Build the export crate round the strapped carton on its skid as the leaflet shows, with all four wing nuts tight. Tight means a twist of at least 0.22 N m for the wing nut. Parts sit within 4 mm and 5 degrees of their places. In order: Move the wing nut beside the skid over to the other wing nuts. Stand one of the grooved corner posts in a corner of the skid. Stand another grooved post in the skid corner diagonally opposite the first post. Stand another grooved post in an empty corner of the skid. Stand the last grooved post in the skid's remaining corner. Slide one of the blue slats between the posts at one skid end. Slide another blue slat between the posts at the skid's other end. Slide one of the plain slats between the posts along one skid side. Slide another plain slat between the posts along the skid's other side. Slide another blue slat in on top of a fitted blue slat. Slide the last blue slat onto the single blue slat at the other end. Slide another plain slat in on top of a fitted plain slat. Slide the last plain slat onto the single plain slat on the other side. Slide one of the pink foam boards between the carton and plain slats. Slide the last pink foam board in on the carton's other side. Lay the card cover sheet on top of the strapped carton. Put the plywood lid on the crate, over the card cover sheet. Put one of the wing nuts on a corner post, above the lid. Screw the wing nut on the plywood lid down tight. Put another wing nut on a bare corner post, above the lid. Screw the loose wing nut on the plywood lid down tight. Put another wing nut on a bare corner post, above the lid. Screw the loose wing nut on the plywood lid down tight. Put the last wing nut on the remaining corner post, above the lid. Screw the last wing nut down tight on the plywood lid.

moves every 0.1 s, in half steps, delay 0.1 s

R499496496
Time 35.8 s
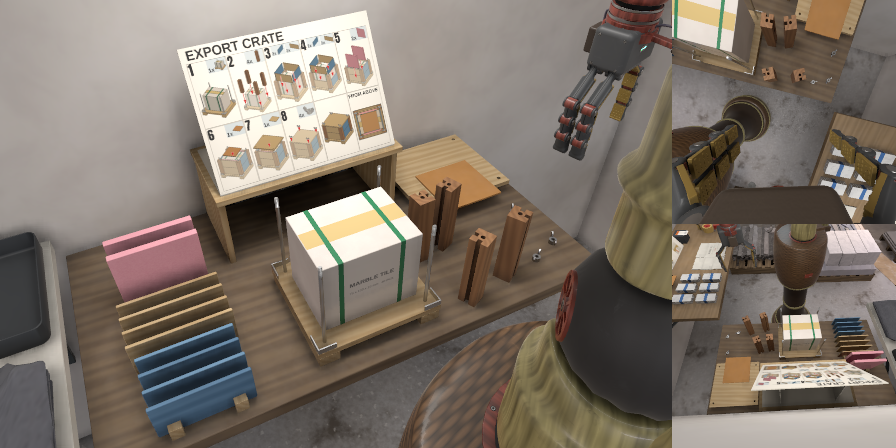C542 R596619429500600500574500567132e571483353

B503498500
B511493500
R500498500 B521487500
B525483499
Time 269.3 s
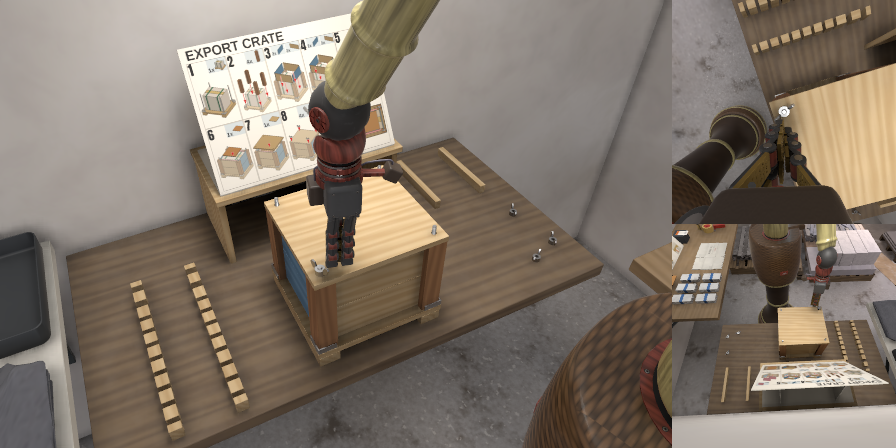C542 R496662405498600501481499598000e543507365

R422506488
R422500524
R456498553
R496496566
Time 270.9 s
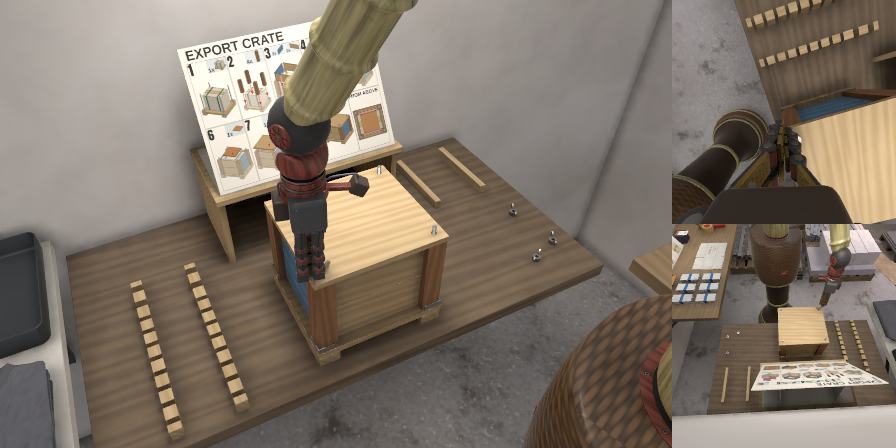C542 R484664402500600500480500598000e537511365

R531496564
R563494551
R588496522
R588494497502500501530
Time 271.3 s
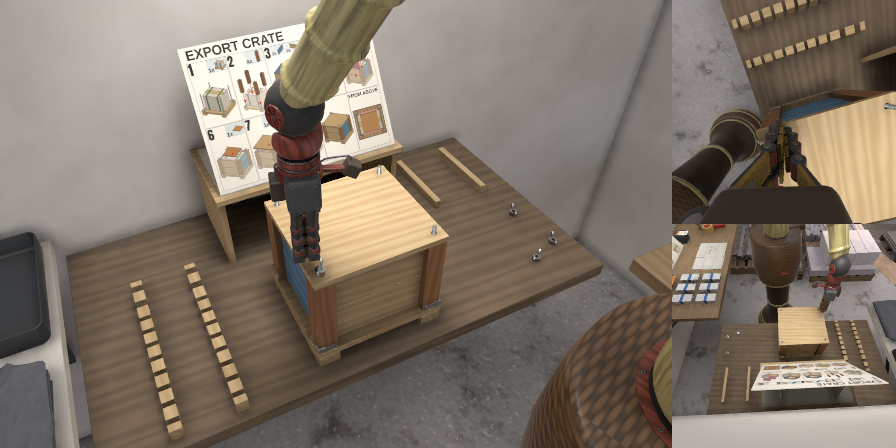C542 R485664413499600499481500598000e539513371

R558482486
R520470490
R488470487
R471476479
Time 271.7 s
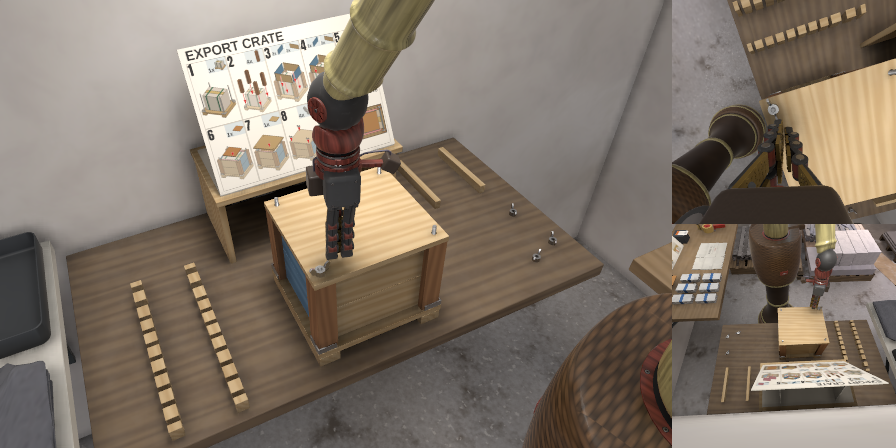C542 R497660413498600500481499598008e545507369

R466488471
R467494472
R481498481
hold
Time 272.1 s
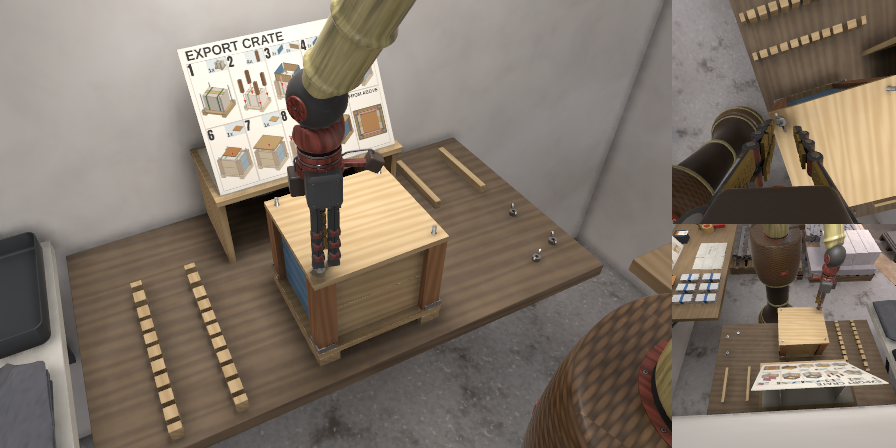C542 R490658407499600500480499598030e542507366

hold
R504498499
hold
hold
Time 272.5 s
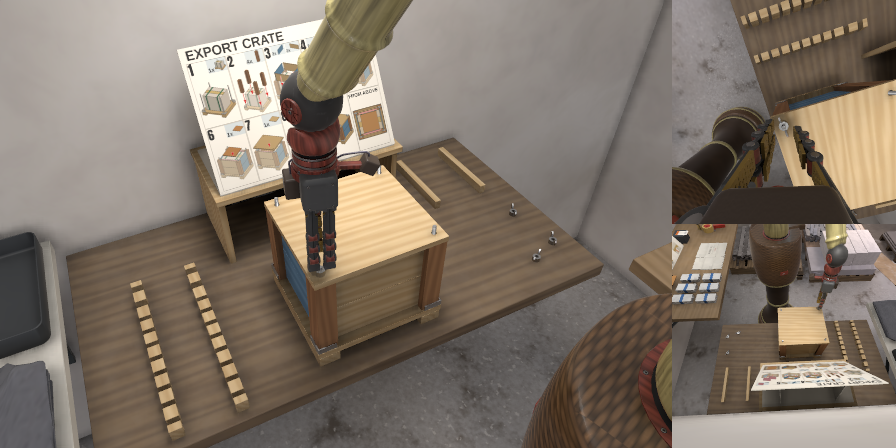C542 R489659407499600500481500598030e542507366

hold
R501496498
hold
hold
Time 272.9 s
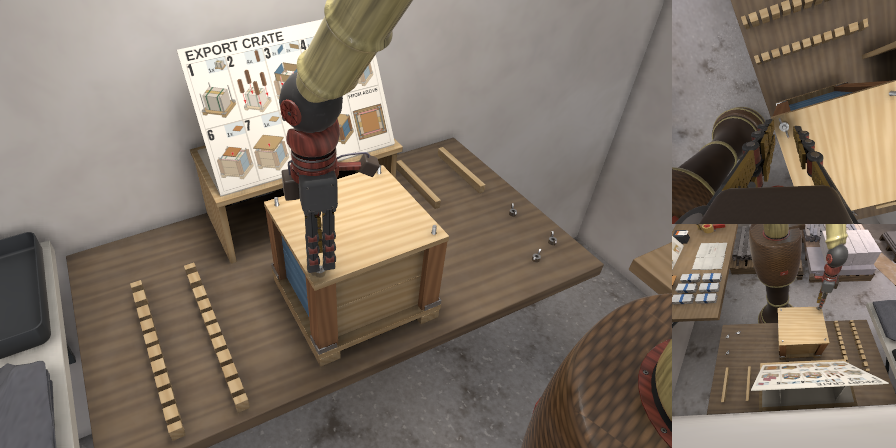C542 R489659407499600500481500598030e542507366

hold
R504504499500494500500
R504512499500488500500
R504524501500482500500
R501528503500478500470
